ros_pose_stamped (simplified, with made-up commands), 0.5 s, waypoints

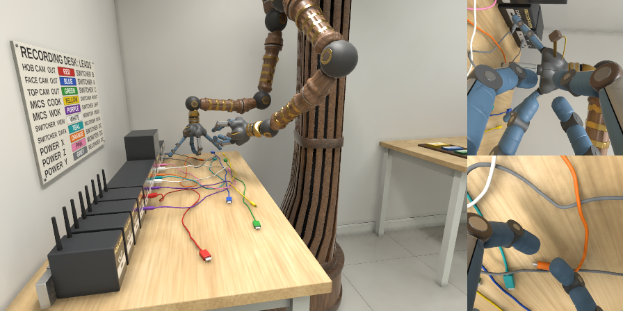R 541 -10 58, 0 0 -100, 50 -87 0, 23, tips 0 -21 163, 146 0 157, 0 21 162, -146 0 158. L 391 165 207, 85 -50 -15, 45 56 69, 31, tips 0 25 179, 26 0 179, 0 -26 179, -26 0 179. Base. Camera 222 1488 436, 7 -97 -25, -100 -6 -3
right_pose: {position: {x: 0.5407, y: -0.0104, z: 0.0579}, orientation: {x: -0.966, y: -0.259, z: 0.001, w: 0.001}}
right_gripper: {position: 0.0231}
right_thumb: {thumb_x: 0.0000, thumb_y: -0.0214, thumb_z: 0.1628}
right_index: {index_x: 0.1460, index_y: -0.0001, index_z: 0.1574}
right_middle: {middle_x: -0.0003, middle_y: 0.0213, middle_z: 0.1625}
right_ring: {ring_x: -0.1459, ring_y: 0.0000, ring_z: 0.1575}
left_pose: {position: {x: 0.3905, y: 0.1645, z: 0.2068}, orientation: {x: 0.460, y: 0.603, z: 0.080, w: 0.647}}
left_gripper: {position: 0.0314}
left_thumb: {thumb_x: 0.0000, thumb_y: 0.0254, thumb_z: 0.1788}
left_index: {index_x: 0.0255, index_y: -0.0002, index_z: 0.1791}
left_middle: {middle_x: -0.0002, middle_y: -0.0256, middle_z: 0.1786}
left_ring: {ring_x: -0.0257, ring_y: 0.0000, ring_z: 0.1792}
base: {forward: 0.0000, left: 0.0000, turn_left: 0.000}

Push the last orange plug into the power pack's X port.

right_pose: {position: {x: 0.5192, y: -0.0394, z: 0.0548}, orientation: {x: -0.999, y: 0.032, z: 0.001, w: 0.000}}
right_gripper: {position: 0.0233}
right_thumb: {thumb_x: 0.0000, thumb_y: -0.0217, thumb_z: 0.1620}
right_index: {index_x: 0.1461, index_y: 0.0000, index_z: 0.1573}
right_middle: {middle_x: -0.0003, middle_y: 0.0216, middle_z: 0.1626}
right_ring: {ring_x: -0.1454, ring_y: -0.0003, ring_z: 0.1578}
left_pose: {position: {x: 0.3904, y: 0.1645, z: 0.2069}, orientation: {x: 0.460, y: 0.603, z: 0.080, w: 0.646}}
left_gripper: {position: 0.0319}
left_index: {index_x: 0.0254, index_y: -0.0001, index_z: 0.1791}
left_middle: {middle_x: -0.0001, middle_y: -0.0257, middle_z: 0.1786}
left_ring: {ring_x: -0.0255, ring_y: 0.0000, ring_z: 0.1791}
base: {forward: 0.0001, left: 0.0000, turn_left: 0.000}
